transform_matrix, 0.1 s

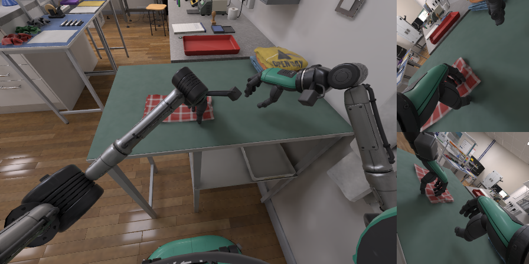R 498 -250 988, 27 19 -94, 77 54 33, 36, tips 15 21 124, 21 72 125, 4 72 125, -13 73 121, -28 75 109. L 519 -79 915, 2 -1 -100, -97 25 -2, 39, tips 15 -20 124, 21 -74 125, 4 -74 125, -13 -71 122, -27 -73 109. Base. Head -8 45. Camera 123 -11 1313, 62 -10 -77, -14 -99 1
right matrix: -0.575 0.771 0.275 0.498 0.818 0.543 0.189 -0.250 -0.004 0.333 -0.943 0.988; gripper: 0.036; thumb: 0.015 0.021 0.124; index: 0.021 0.072 0.125; middle: 0.004 0.072 0.125; ring: -0.013 0.073 0.121; little: -0.028 0.075 0.109
left matrix: -0.248 -0.968 0.018 0.519 -0.969 0.248 -0.010 -0.079 0.005 -0.020 -1.000 0.915; gripper: 0.039; thumb: 0.015 -0.020 0.124; index: 0.021 -0.074 0.125; middle: 0.004 -0.074 0.125; ring: -0.013 -0.071 0.122; little: -0.027 -0.073 0.109
base: 0.000 0.000 0.000
head: -0.140 0.785

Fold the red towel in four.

right matrix: -0.575 0.771 0.274 0.499 0.818 0.543 0.189 -0.250 -0.003 0.333 -0.943 0.988; middle: 0.004 0.073 0.125
left matrix: -0.248 -0.969 0.016 0.521 -0.969 0.248 -0.007 -0.080 0.003 -0.017 -1.000 0.911; gripper: 0.014; thumb: 0.017 -0.041 0.119; index: 0.021 -0.063 0.123; middle: 0.004 -0.069 0.123; ring: -0.013 -0.069 0.122; little: -0.027 -0.070 0.109
